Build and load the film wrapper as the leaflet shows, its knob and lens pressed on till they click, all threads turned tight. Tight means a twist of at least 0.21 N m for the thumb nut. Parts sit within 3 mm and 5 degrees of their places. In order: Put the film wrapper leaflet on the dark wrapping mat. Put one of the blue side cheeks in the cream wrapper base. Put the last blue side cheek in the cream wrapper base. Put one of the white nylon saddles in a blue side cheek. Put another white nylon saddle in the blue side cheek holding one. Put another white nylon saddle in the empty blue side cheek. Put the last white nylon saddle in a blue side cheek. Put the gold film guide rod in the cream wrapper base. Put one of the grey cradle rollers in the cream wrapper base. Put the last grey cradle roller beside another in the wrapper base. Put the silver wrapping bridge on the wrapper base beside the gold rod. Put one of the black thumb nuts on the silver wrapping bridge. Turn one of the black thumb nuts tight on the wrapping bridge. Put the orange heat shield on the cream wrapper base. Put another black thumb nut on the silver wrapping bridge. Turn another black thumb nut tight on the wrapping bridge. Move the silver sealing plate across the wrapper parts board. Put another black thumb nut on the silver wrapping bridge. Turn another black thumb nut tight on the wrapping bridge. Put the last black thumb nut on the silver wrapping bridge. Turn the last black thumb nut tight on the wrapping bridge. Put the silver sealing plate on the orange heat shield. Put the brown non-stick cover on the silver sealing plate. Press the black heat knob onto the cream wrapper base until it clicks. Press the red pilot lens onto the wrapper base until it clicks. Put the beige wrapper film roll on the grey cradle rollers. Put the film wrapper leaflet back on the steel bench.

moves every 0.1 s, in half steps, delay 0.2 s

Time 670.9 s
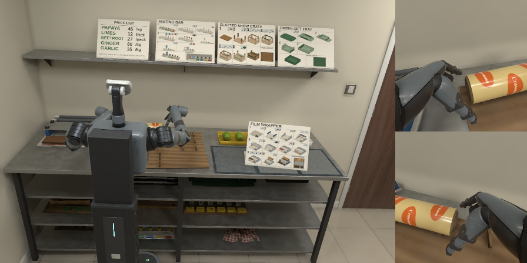C525 R451747798448585506497491600069t517487622i529601625m506544575r487540567e485718681 L365749790550585518520509403071t517513622i529395624m506456575r487460567e323730670

hold
hold
hold
hold
hold
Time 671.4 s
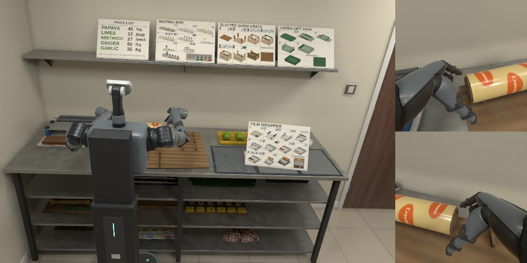C525 R451750798447585507498491600069t517487622i529601625m506544575r487540567e484718681 L365750789550585519520510403071t517513622i529395624m506456575r487460567e323730670

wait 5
R498500500
hold
hold
hold
R500518500502500498500 L500518500
R500536500504500498500 L500536500
R500554502504502500500 L502554500502500502500
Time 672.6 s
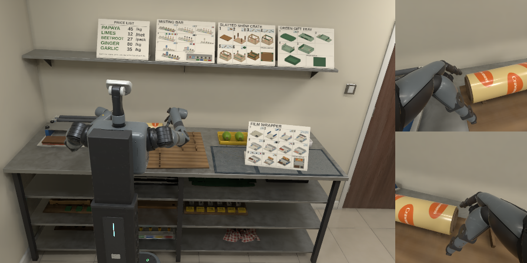C525 R451750799447585507498491600069t517487622i529601625m506544575r487540567e484718681 L365749789550585519520510403071t517513622i529395624m506456575r487460567e323730670

R498562504504502500500 L502562502
R498558502 L502558500
R498548502504500498500 L500546500502498500500
R498534500 L502536498
R498522498 L504524498
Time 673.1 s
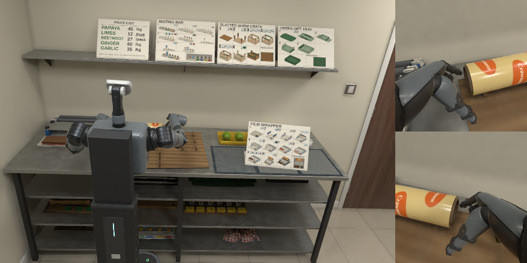C525 R451763799448585510499487599069t517487622i529601625m506544575r487540567e480721681 L366763790549585519520511403071t517513622i529395624m506456575r487460567e326733668

R498512500 L502510500
R500504500
hold
hold
hold
